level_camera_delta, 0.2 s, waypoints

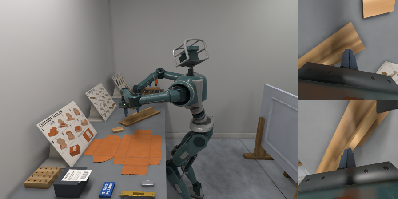R -117 583 1566, -1 100 1, -100 -1 0, 0. L -213 584 1470, -2 100 2, -100 -2 0, 0. Base. Camera 656, -1 29 96, 100 3 0

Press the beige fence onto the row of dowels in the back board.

R500508501500500500505 L501507501500500499505 B500500500
